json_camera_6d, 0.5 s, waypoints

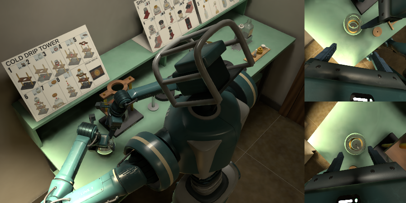R -205 133 1357, -37 69 62, -21 -71 67, 75. L -226 193 1239, 4 40 91, 99 10 -9, 108. Base. Camera 1244, 0 -68 -74
{"right": {"position": [-0.205, 0.133, 1.357], "rotation": [-0.903, -0.121, -0.413, -0.212, -0.711, 0.671], "gripper": 0.075}, "left": {"position": [-0.226, 0.193, 1.239], "rotation": [0.128, -0.909, 0.396, 0.991, 0.101, -0.089], "gripper": 0.108}, "base": [0.000, 0.000, 0.000]}

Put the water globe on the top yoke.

{"right": {"position": [-0.223, 0.154, 1.363], "rotation": [-0.892, -0.103, -0.440, -0.246, -0.706, 0.664], "gripper": 0.075}, "left": {"position": [-0.226, 0.225, 1.231], "rotation": [0.100, -0.907, 0.408, 0.994, 0.075, -0.075], "gripper": 0.108}, "base": [0.000, 0.000, 0.000]}
